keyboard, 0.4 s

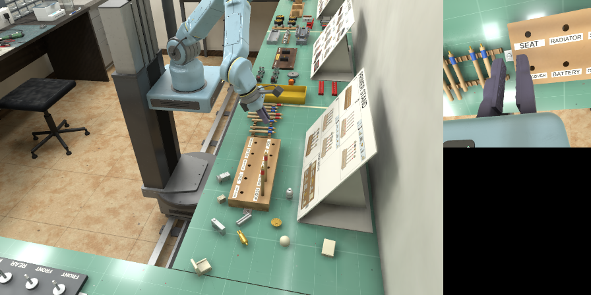R 100 621 937, 46 88 -10, -21 0 -98, 14. Base. Camera 743, -4 61 79, 100 7 0

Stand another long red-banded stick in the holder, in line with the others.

> d20 f11 w62 i4 q1 j17
